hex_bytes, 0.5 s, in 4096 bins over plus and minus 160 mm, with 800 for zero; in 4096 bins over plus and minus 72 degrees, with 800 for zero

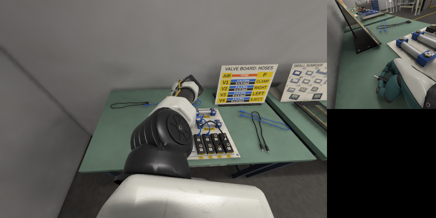R 253 661 699, 34 74 59, 77 15 -63, 2, tips 18 34 107, 18 56 109, 7 45 63, -10 43 56, -22 42 51. Base. Head -85 49. Camera 680, 0 76 65, 100 0 0

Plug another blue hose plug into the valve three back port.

7FD7F47DC800800800FFF800800800800800800800800800800800800800800800800800800800800
